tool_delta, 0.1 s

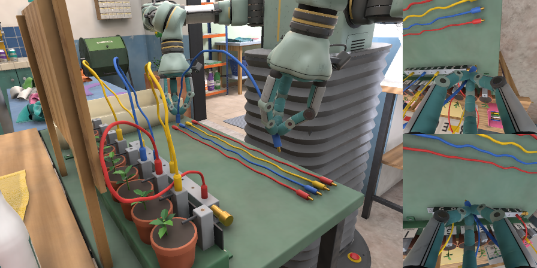R -78 221 732, 2 97 -24, 25 -24 -94, 1, tips 0 -6 145, 8 4 147, -8 4 147. L 120 168 434, -22 97 11, 80 24 -55, 1, tips 0 7 146, 9 -4 147, -8 -4 147. Base. Camera 348, -2 38 93, 100 5 0

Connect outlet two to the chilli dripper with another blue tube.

R510586515480502507499t500504498i492497496m509497496 L471498494520501493499t500495498i491503496m508504496 B500500500
